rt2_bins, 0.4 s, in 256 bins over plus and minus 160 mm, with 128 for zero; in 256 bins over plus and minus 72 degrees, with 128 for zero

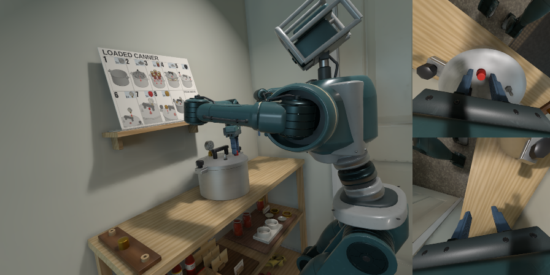R 397 -270 234, -1 0 -100, 87 50 -1, 46. L 419 -14 192, -1 0 -100, -34 94 0, 36. Base. Camera -151 789 397, 68 -73 -13, -74 -67 -12

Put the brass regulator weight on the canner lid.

0 128 128 128 128 128 128 149 129 145 146 128 128 128 138 128 128 128
